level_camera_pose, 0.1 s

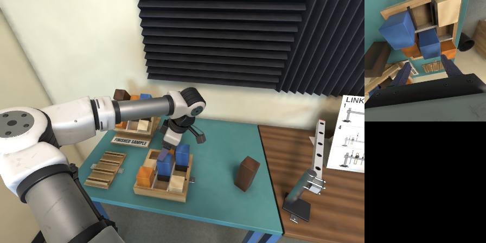R -63 469 431, -40 92 8, -20 0 -98, 76. Base. Camera 613, 0 63 78, 100 0 0
R484617358460592508480500402076 B500500500

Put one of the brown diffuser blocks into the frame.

R486613370471595506473498404076
